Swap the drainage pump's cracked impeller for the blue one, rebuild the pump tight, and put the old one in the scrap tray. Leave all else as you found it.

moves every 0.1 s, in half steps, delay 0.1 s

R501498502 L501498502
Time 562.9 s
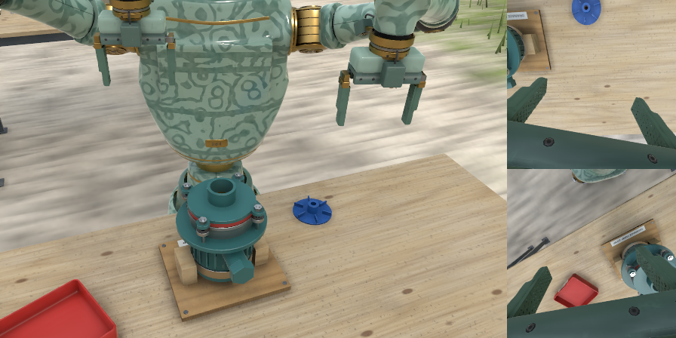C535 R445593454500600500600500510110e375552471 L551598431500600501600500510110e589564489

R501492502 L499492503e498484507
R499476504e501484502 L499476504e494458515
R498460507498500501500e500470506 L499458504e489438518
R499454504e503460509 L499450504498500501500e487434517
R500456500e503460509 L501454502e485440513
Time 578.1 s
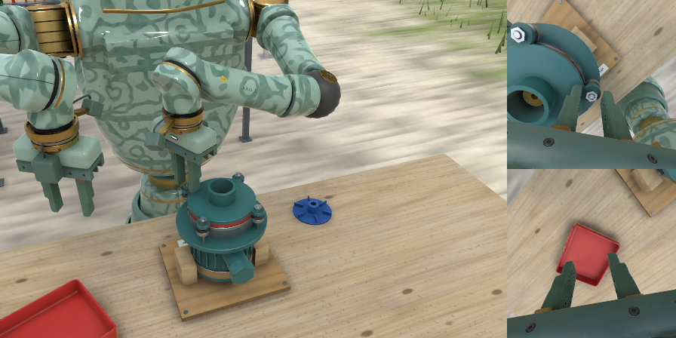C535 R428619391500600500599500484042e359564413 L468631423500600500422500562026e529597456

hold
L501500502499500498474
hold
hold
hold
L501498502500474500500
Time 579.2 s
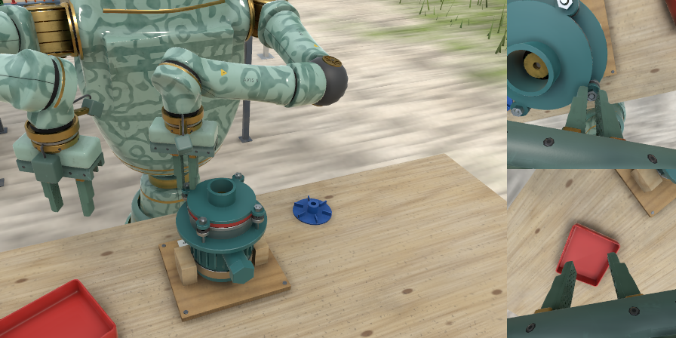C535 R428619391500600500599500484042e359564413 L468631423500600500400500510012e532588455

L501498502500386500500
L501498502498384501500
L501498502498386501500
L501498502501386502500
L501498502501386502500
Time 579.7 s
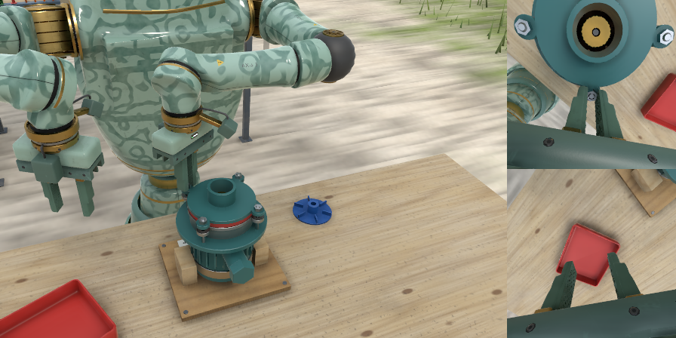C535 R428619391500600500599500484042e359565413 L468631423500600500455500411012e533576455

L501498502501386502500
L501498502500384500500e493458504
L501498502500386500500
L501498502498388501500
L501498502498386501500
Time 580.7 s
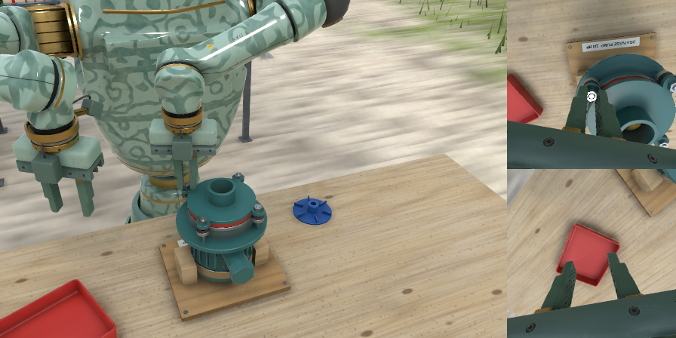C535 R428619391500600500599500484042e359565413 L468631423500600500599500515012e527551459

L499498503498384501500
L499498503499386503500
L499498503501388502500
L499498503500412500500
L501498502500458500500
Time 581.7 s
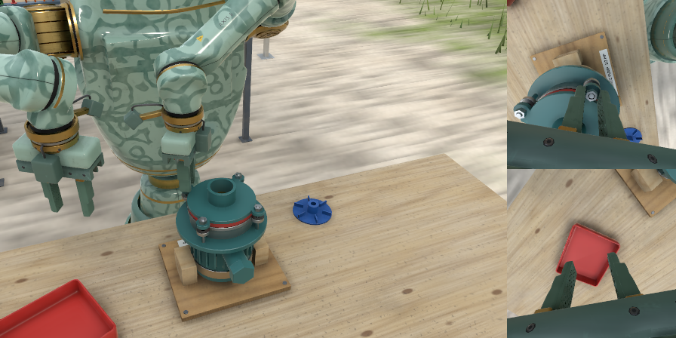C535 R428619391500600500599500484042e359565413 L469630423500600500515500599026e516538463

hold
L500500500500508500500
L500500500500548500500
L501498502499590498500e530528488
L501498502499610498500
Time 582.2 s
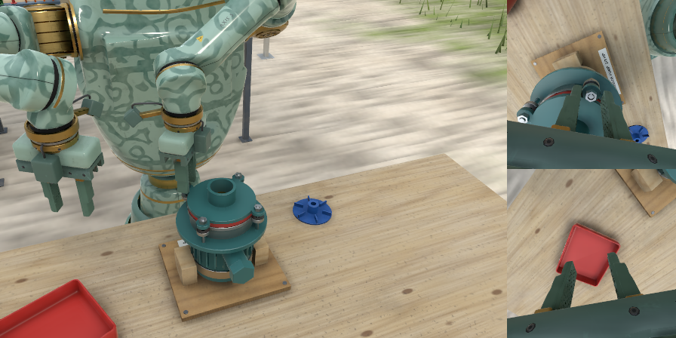C535 R428619391500600500599500484042e359565413 L468630423500600500530500595026e518539463

L500500500500616500500
L500500500502614499500
L500500500501614497500
L501500502499612498500
L501500502500614500500
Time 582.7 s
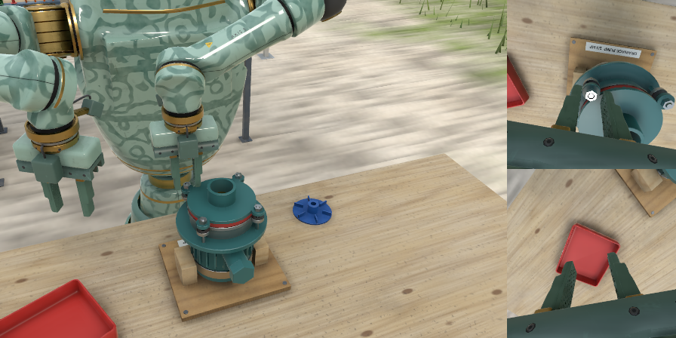C535 R428619391500600500599500484042e359564413 L469630423500600500598500519026e527551459

L500500500499614498500
L500500500499614498500
L499500503501614497500
L499500503501612497500
L498500501499612498500
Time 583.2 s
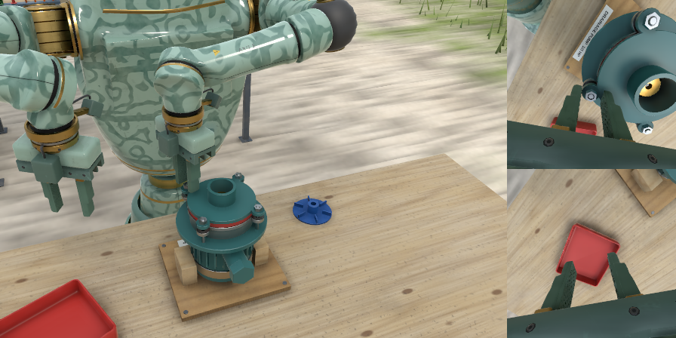C535 R428619391500600500599500484042e359564413 L469630423500600500562500421026e532564457

L500500500500614500500
L501500502501616497500
L501500502499614498500
L499498503499612498500
L501498502501614497500
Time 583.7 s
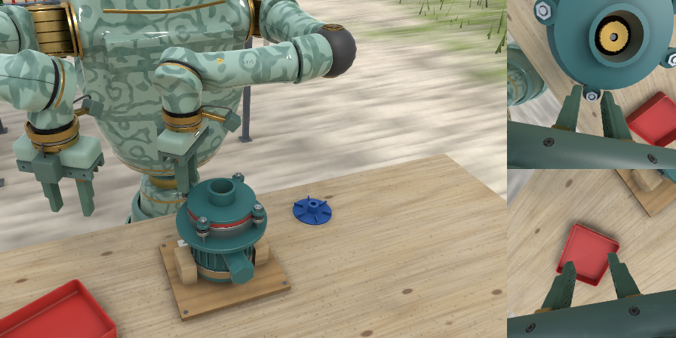C535 R428619391500600500599500484042e359564413 L469630423500600500469500405026e533576455

L500500500501614497500e496548499
L498500501500614500500
L499500503500614500500
L499500503499614498500
L501500502499614498500e486546503
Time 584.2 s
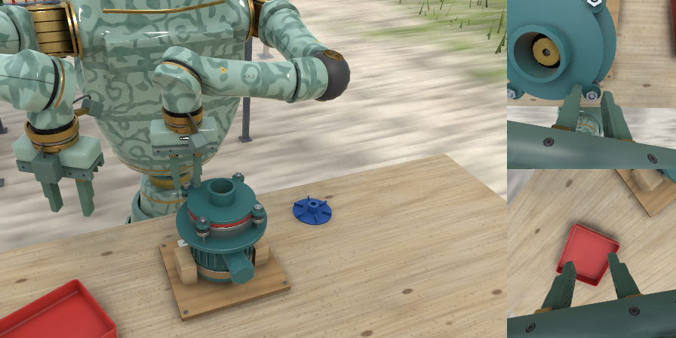C535 R428619391500600500599500484042e359564413 L469630423500600500401500483026e532588455

L500500500501606497500
L500500500500566500500
L499500503500522500500
L501500502
hold
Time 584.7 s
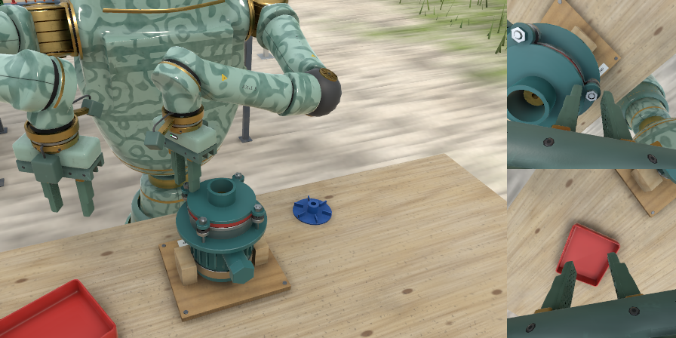C535 R428619391500600500599500484042e359564413 L468630423500600500422500563026e530596456

L500498500500498500474
hold
L499500503500500500500
hold
L501500502500492500500
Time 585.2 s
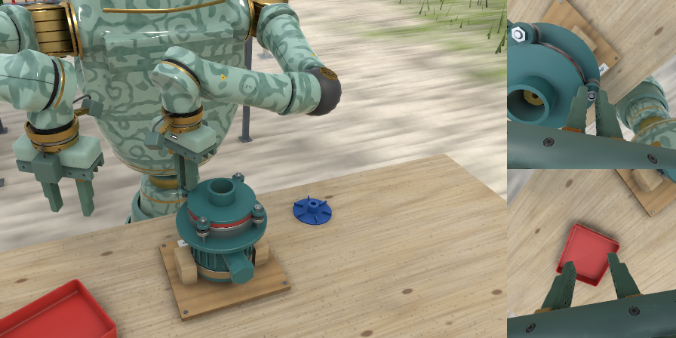C535 R428619391500600500599500484042e359564413 L468630423500600500422500562012e530596456

L501500502500452500500
L501500502498408501500e509472497
L501500502498388501500
L501500502501386502500
L501500502501386502500
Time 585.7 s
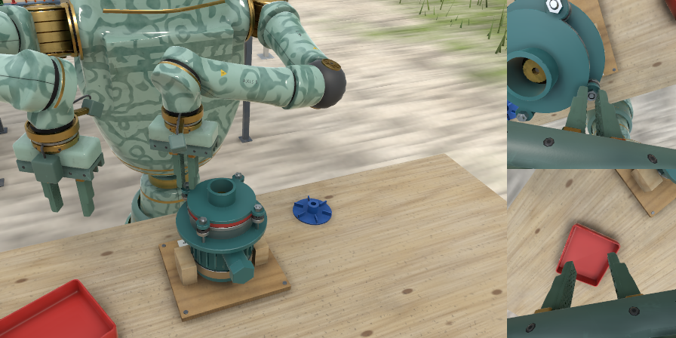C535 R428619391500600500599500484042e359565413 L468630423500600499400500509012e532590455

L501500502500386500500
L501500502500384500500e504458501
L501500502501386502500
L501500502501384502500
L501500502500386500500
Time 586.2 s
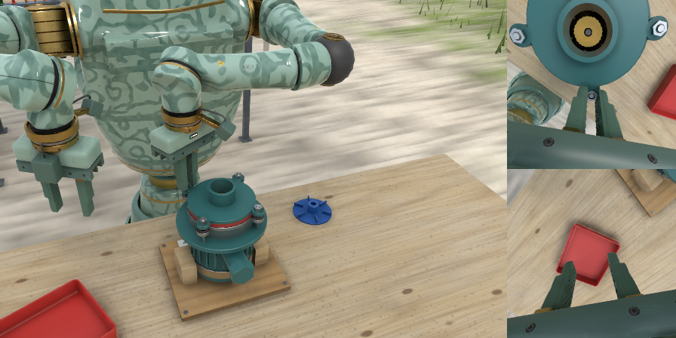C535 R428619391500600500599500484042e359564413 L468630423500600500446500416012e533578455

L501500502500386500500
L501500502500386500500
L501500502498386501500
L501500502499386503500
L501500502501386502500
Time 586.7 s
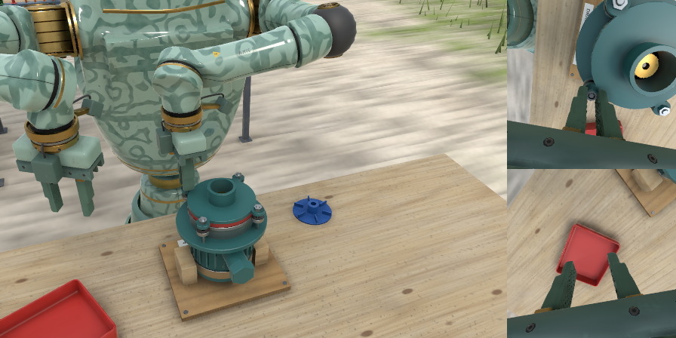C535 R428619391500600500599500484042e359564413 L468630423500600500549500413012e532564456

L501498502500386500500
L501498502500388500500
L501500502501386502500
L501500502499386503500
L501498502500384500500
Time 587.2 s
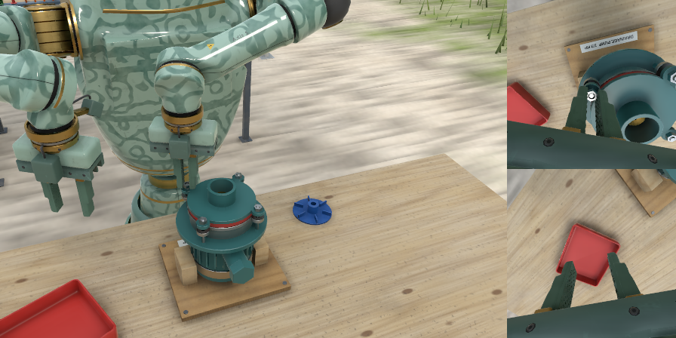C535 R428619391500600500599500484042e359564413 L468630423500600500600500503012e527552459

L501498502500386500500
L501498502498388501500
L501498502498386501500
L501498502500394500500
L501498502500434500500
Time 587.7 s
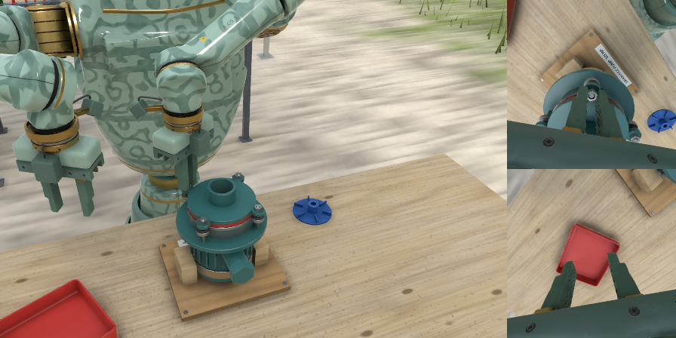C535 R428619391500600500599500484042e359564413 L469630423500600500543500590012e518540462

L501498502498478501500
hold
L501498502500500500500
hold
hold
L501498502500502500514
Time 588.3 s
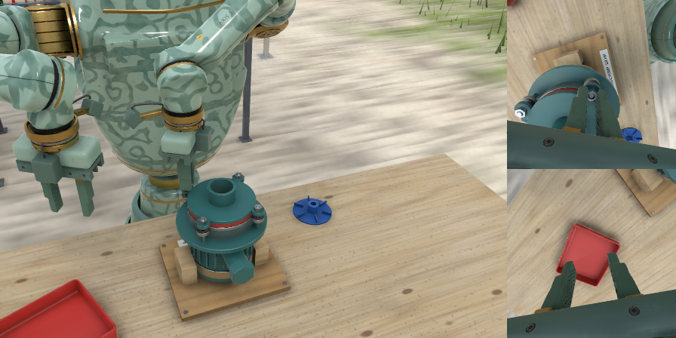C535 R428619391500600500599500484042e359564413 L469630423500600500514500599012e515537464

hold
hold
hold
L498500501500508500500
L498500501500548500500
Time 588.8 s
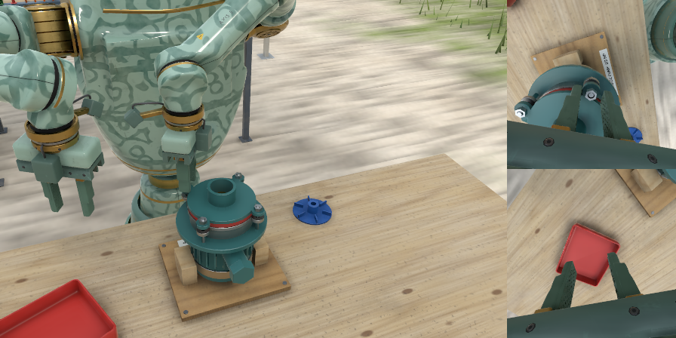C535 R428619391500600500599500484042e359564413 L469630423500600500515500599026e516537464

L500500500499590498500
L501500502499610498500
L501500502501612497500
L500500500501614497500
L500500500500616500500
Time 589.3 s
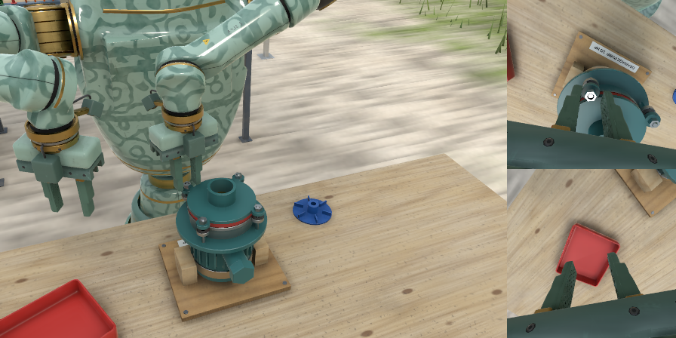C535 R428619391500600500599500484042e359564413 L469630423500600500587500549026e524546460

L500500500500612500500
L501500502501612497500
L499498503501614497500
L498500501499614498500
L500500500499614498500
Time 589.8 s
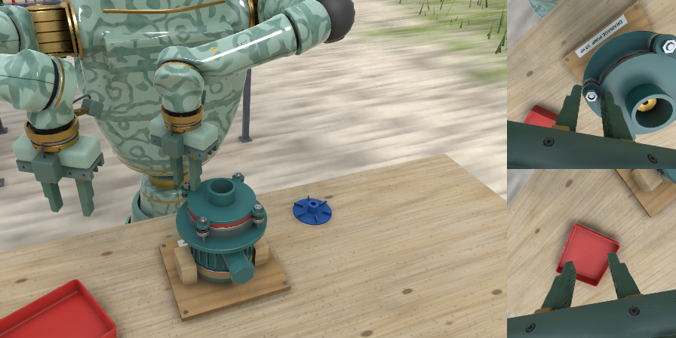C535 R428619391500600500599500484042e359564413 L468630423500600500584500446026e530559457

L501500502499614498500
L499500503502612499500
L499500503501614497500
L500500500499614498500
L500500500499616498500
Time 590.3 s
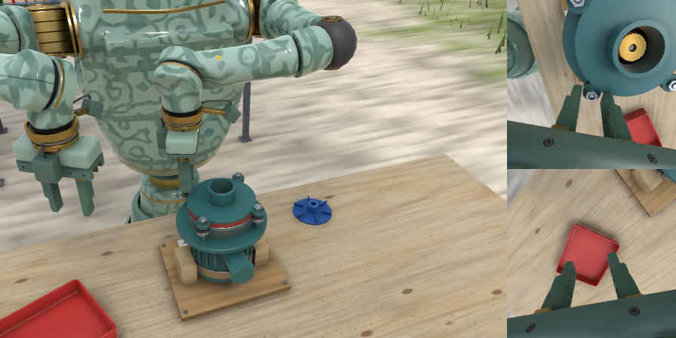C535 R428619391500600500599500484042e359564413 L468630423500600500502500400026e533571456

L501500502499614498500
L499500503500614500500
L501498502502614499500e496548499
L500498500501614497500
L498500501499614498500
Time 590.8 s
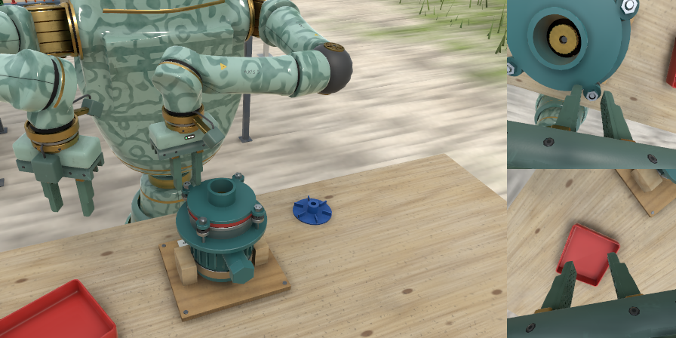C535 R428619391500600500599500484042e359564413 L469630423500600501407500462026e533583455

L499500503499616498500
L501500502499614498500e488548502
L501500502500606500500
L498500501500566500500
L498500501
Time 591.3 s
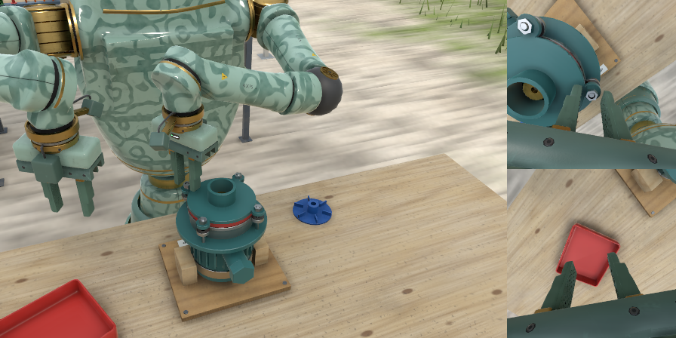C535 R428619391500600500599500484042e359565413 L469630423500600500419500559026e530595456

L501500502
hold
hold
hold
L498500501500500500474
hold
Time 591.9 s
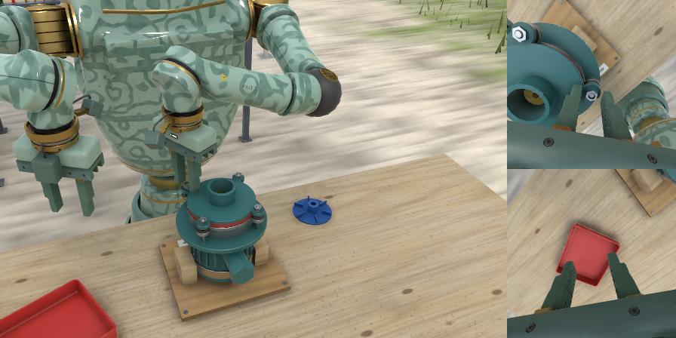C535 R428619391500600500599500484042e359565413 L469630423500600500422500562026e530596456

hold
hold
L501498502500474500500
L501498502500428500500
L501498502500396500500e512462498
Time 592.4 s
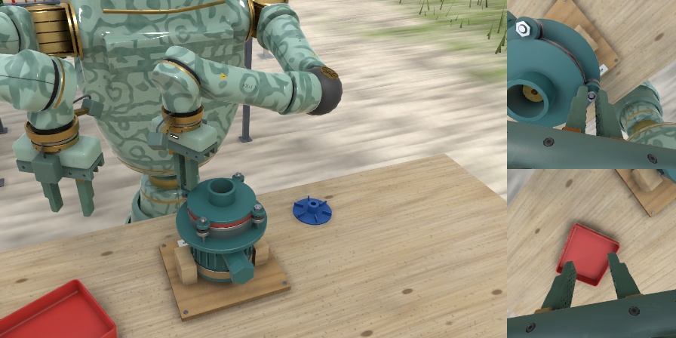C535 R428619391500600500599500484042e359565413 L468630423500600500413500549012e530595456

L501498502501386502500
L501498502501386502500
L500498500500386500500
L500498500500386500500e504458501
L500498500498386501500
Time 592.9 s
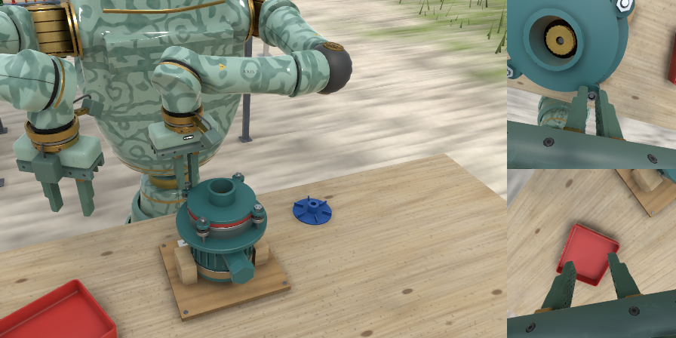C535 R428619391500600500599500484042e359564413 L468630423500600500410500456012e533583455

L500498500498386501500
L500498500499386503500
L501498502501386502500
L501498502500386500500
L501498502500386500500
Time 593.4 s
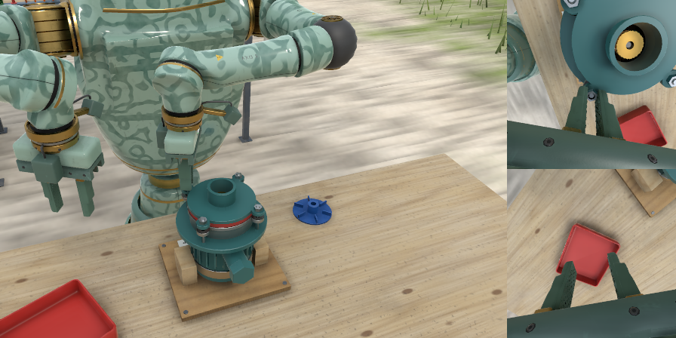C535 R428619391500600500599500484042e359564413 L468630423500600500508500400012e533571456

L501498502500386500500
L501498502500386500500
L501498502498388501500
L501498502498386501500
L501498502499384503500
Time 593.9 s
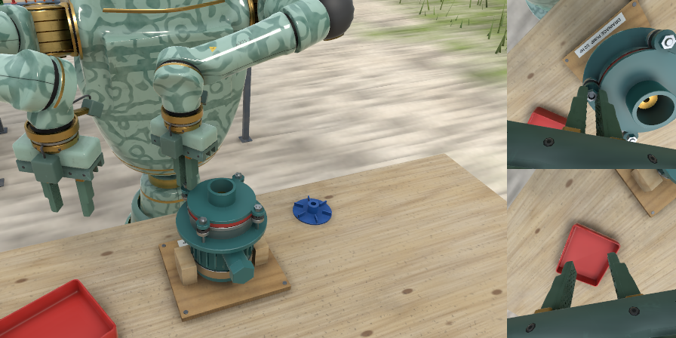C535 R428619391500600500599500484042e359564413 L468630423500600500592500461012e530558457

L501498502501386502500
L501498502501388502500
L501498502500388500500
L501498502500386500500
L501498502500386500500
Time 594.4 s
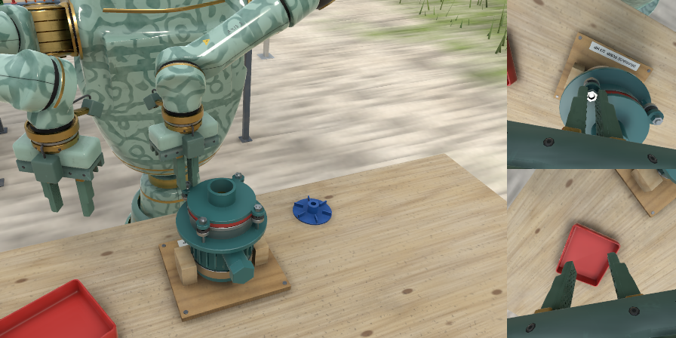C535 R428619391500600500599500484042e359564413 L469630423500600500577500564012e523545460

L501498502500388500500
L501498502498412501500
L501498502498458501500
hold
hold
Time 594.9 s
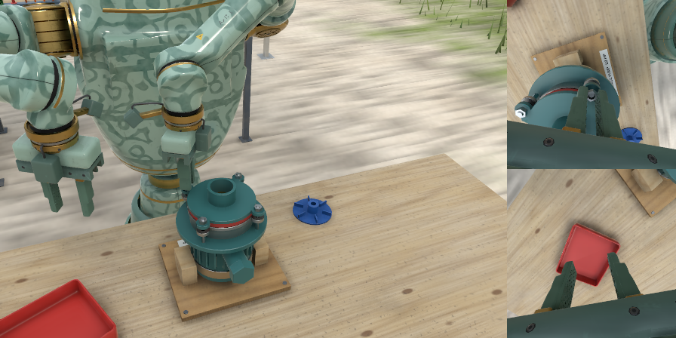C535 R428619391500600500599500484042e359564413 L469630423500600500514500599012e516537464

L501498502500502500514
hold
hold
hold
L500500500500508500500
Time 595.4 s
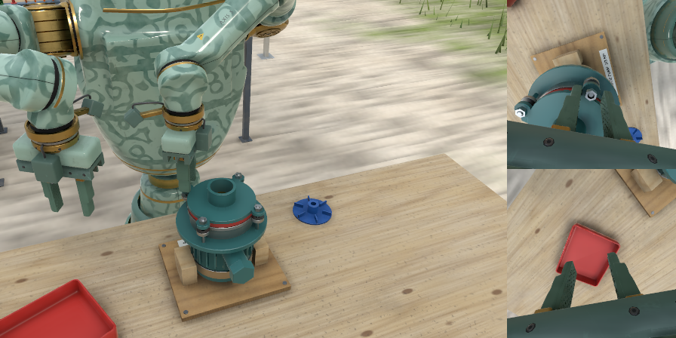C535 R428619391500600500599500484042e359564413 L469630423500600500515500599026e516537464

L498500501499548498500
L498498501499590498500
L501500502502610499500
L500500500502612499500
L500500500499614498500
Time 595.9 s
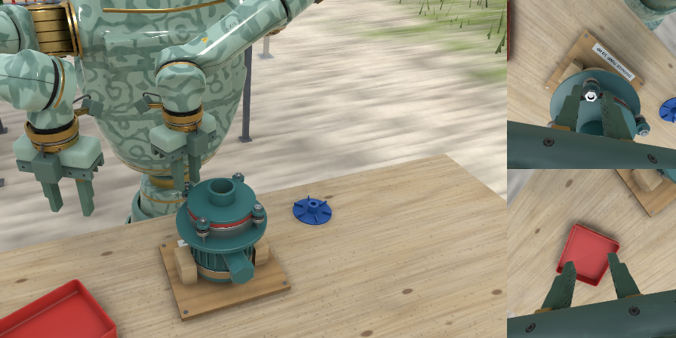C535 R428619391500600500599500484042e359564413 L469630423500600501574500567026e522543461

L500500500499614498500
L501500502500614500500
L501500502500614500500
L500500500499614498500
L498500501501614497500
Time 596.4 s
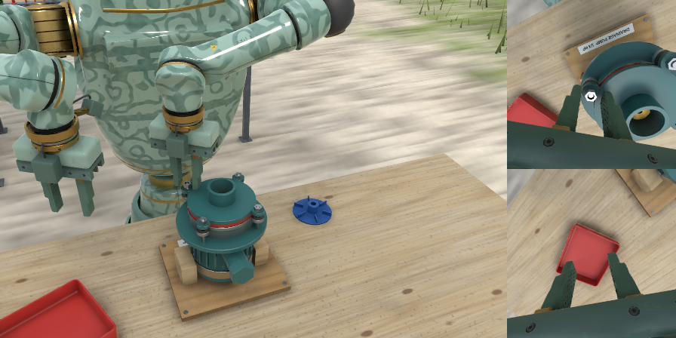C535 R428619391500600500599500484042e359564413 L469630423500600500594500465026e530556458

L499500503501612497500
L501500502499614498500
L501498502499614498500
L499498503499614498500
L498500501499616498500
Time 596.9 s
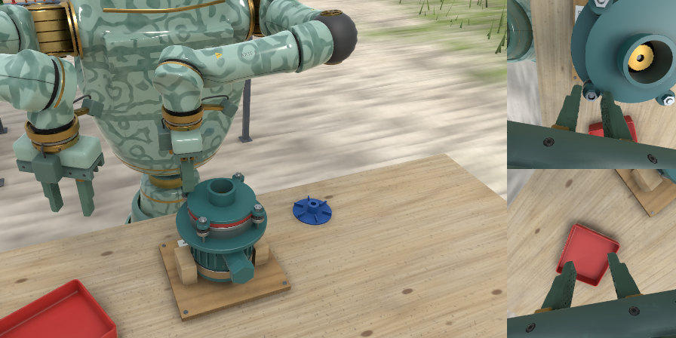C535 R428619391500600500599500484042e359564413 L469630423500600500512500401026e533569456

L500500500502614499500
L500500500502614499500
L501500502499612498500
L499500503499614498500e495548497
L499500503499614498500
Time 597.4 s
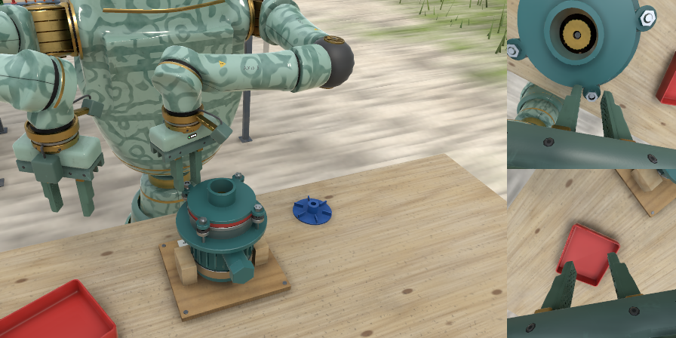C535 R428619391500600500599500484042e359564413 L469630423500600500418500443026e533580455

L500500500500612500500
L500500500500614500500e488544502
L499500503499614498500
L501500502499604498500e486540503
L501500502499566498500
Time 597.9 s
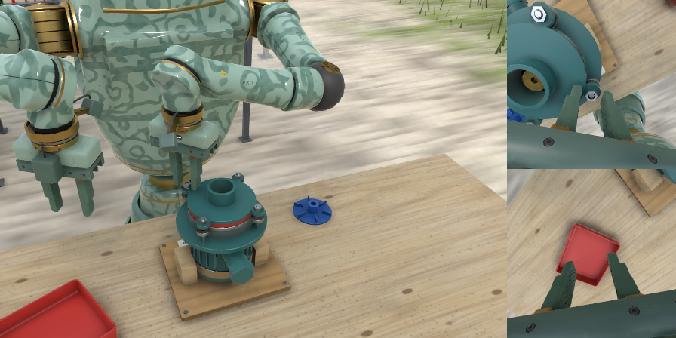C535 R428619391500600500599500484042e359564413 L468630423500600500411500546026e531593456

L500500500500522500500
hold
hold
L499498503500498500474
hold
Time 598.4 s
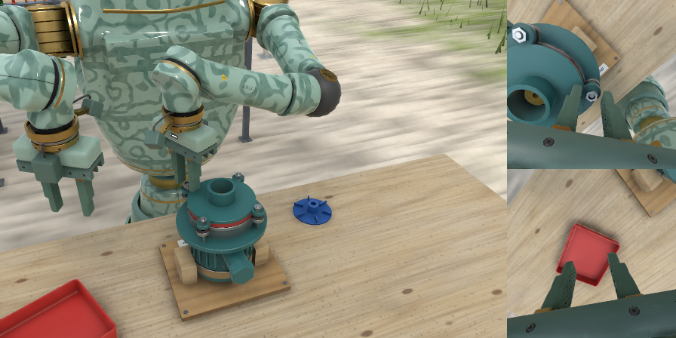C535 R428619391500600500599500484042e359564413 L469630423500600500422500563026e530596456

hold
hold
L501500502500492500500
L501498502500452500500
L501498502500410500500
L501498502500388500500e509460497
